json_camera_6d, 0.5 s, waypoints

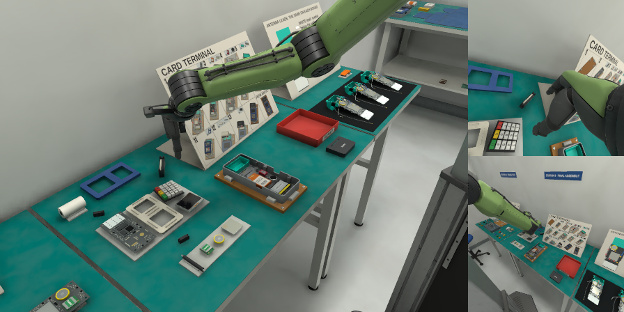R -154 -32 932, -4 80 60, -36 -57 74, 53, tips 15 0 124, 15 93 127, 6 44 74, -10 40 66. Base. Camera 1443, 0 -82 -57
{"arm": {"position": [-0.154, -0.032, 0.932], "rotation": [-0.933, 0.183, -0.311, -0.358, -0.571, 0.739], "gripper": 0.053, "thumb": [0.015, 0.000, 0.124], "index": [0.015, 0.093, 0.127], "middle": [0.006, 0.044, 0.074], "ring": [-0.010, 0.040, 0.066]}, "base": [0.000, 0.000, 0.000]}

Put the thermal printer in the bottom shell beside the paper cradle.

{"arm": {"position": [-0.204, -0.068, 0.948], "rotation": [-0.989, 0.108, -0.097, -0.141, -0.555, 0.820], "gripper": 0.051, "thumb": [0.015, 0.002, 0.124], "index": [0.015, 0.097, 0.125], "middle": [0.006, 0.044, 0.075], "ring": [-0.010, 0.040, 0.067]}, "base": [0.000, 0.000, 0.001]}
